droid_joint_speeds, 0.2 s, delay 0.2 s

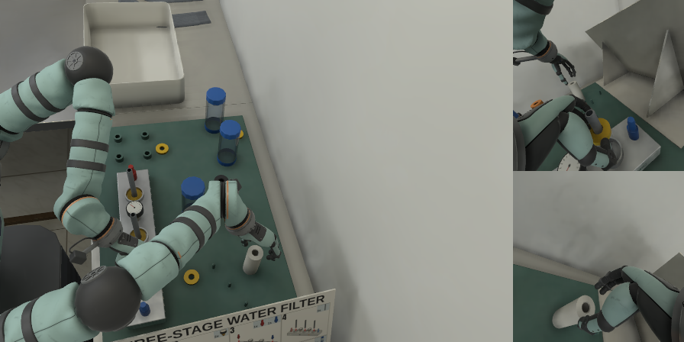R joints 131 31 -121 67 120 -80 116, 673 -87 132, 1 0 -100, 82 -57 0, 50, tips 13 8 105, 18 71 106, 3 71 105. L joints 132 38 -97 127 76 -67 157, 401 -96 121, -4 -43 -90, -100 9 0, 21, tips 13 -16 91, 14 -61 91, 5 -37 55. Torso joints 170. Base. Camera 459 -421 985, 25 52 -81, 96 -25 14

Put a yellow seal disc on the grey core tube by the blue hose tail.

[-0.02, -0.02, -0.11, 0.11, -0.09, 0.17, 0.08, 0.38, 0.000, 0.006, 0.000, 0.000, 0.000, 0.000, 0.000, -0.007, 0.000, -0.14, -0.15, -0.17, 0.00, -0.31, -0.06, 0.25, 0.93, 0.000, 0.000, 0.000, 0.000, 0.000, 0.000, 0.000, 0.000, 0.000, -0.012, 0.000, 0.000, 0.00]
